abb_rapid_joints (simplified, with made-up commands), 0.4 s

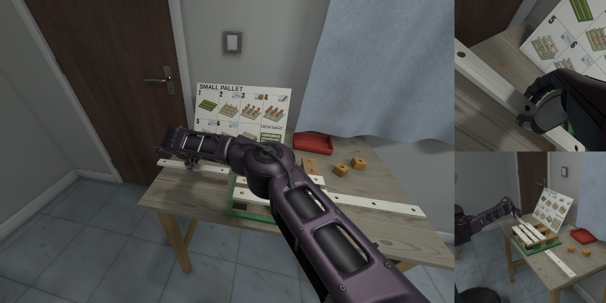R joints 91 -11 -102 53 62 -74 82, 610 132 49, -1 0 -100, 98 -20 -1, 23, tips 13 22 104, 20 57 105, 5 57 105, -8 35 48, -18 34 43. Torso joints 547. Base. Camera 138 0 485, 79 0 -62, 0 -100 0
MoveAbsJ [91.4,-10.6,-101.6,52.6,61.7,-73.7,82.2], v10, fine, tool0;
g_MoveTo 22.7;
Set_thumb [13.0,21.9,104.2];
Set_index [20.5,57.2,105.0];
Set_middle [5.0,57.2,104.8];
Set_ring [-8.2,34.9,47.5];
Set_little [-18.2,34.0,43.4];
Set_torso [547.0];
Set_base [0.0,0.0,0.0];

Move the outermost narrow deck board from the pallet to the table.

MoveAbsJ [83.4,-11.4,-99.2,49.7,52.9,-71.6,82.8], v150, fine, tool0;
g_MoveTo 8.1;
Set_thumb [14.8,41.7,97.5];
Set_index [19.0,46.2,102.0];
Set_middle [5.0,47.7,101.1];
Set_ring [-8.4,34.6,48.1];
Set_little [-17.9,34.1,43.4];
Set_base [0.1,0.1,0.0];
